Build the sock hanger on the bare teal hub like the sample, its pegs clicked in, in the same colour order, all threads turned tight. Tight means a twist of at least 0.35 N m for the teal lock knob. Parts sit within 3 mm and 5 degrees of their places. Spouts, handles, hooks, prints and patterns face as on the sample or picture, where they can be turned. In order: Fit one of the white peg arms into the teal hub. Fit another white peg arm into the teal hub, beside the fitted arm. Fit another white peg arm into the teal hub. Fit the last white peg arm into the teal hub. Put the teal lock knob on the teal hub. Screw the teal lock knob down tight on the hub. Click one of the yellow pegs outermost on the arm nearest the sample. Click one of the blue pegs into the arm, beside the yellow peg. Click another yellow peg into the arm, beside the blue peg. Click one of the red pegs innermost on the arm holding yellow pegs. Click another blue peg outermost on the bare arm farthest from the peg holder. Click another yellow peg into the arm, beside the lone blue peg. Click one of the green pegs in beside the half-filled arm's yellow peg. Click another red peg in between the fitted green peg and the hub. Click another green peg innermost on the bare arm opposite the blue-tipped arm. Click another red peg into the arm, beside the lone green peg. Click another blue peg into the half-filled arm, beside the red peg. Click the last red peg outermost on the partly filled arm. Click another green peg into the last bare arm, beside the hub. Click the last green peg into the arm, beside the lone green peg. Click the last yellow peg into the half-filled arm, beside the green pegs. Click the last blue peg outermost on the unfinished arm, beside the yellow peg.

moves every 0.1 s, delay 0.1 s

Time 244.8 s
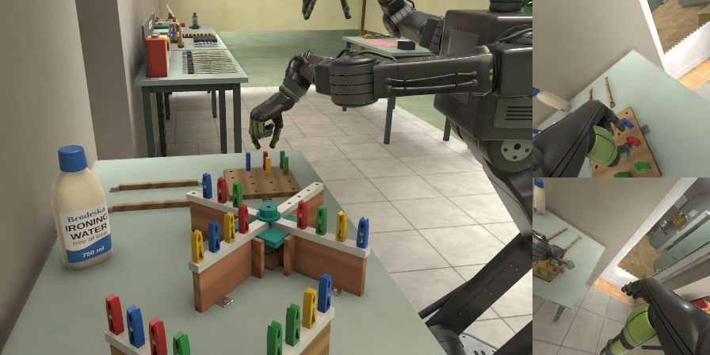C523 R541527605500600500400500502096t515488623i521606624m504606625r487607622l472604602e604532640 L496604537500600500598500519011t515472624i516435626m507457574r490460566l479461560e537549466

L501519499t500495499i500506498l500500499
L501514499t500496500i500505500l501500500
L501507499i500502501e502509503
Lt500498501i500502501
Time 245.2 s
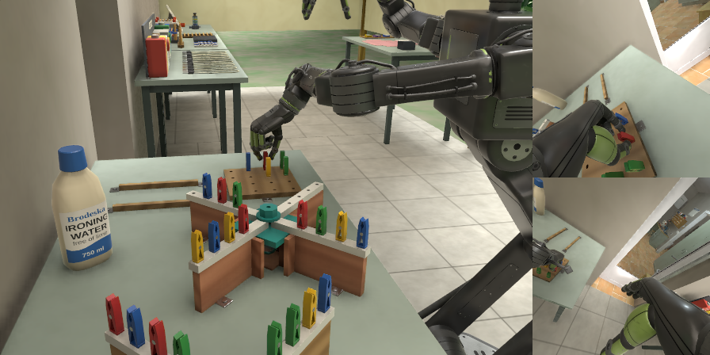C523 R541527605500600500400500502096t515488623i521606624m504606625r487607622l472604602e604532640 L495611537500600500598500519005t515468624i516440625m507457574r490460566l479461559e538554466

Lt500497500i501505500
Lt500496500i501506500
Lt500495500i501506500
Lt500496499i500504499
